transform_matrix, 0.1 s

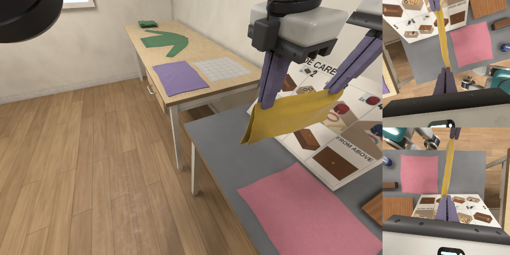R 473 -352 280, -4 17 -98, 96 27 1, 2. L 417 -165 279, 5 -16 -99, -96 -27 0, 2. Base. Head 0 46. Camera 150 -1 473, 69 0 -72, 0 -100 0
right matrix: -0.267 0.963 -0.039 0.473 0.948 0.269 0.172 -0.352 0.176 0.009 -0.984 0.280; gripper: 0.002
left matrix: 0.266 -0.963 0.050 0.417 -0.949 -0.271 -0.163 -0.165 0.170 -0.004 -0.985 0.279; gripper: 0.002
base: 0.000 0.000 0.000
head: 0.000 0.804

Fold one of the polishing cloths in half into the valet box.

right matrix: -0.266 0.963 -0.047 0.468 0.948 0.270 0.170 -0.356 0.177 0.001 -0.984 0.279; gripper: 0.003
left matrix: 0.265 -0.963 0.041 0.413 -0.949 -0.268 -0.166 -0.168 0.171 0.005 -0.985 0.279; gripper: 0.003
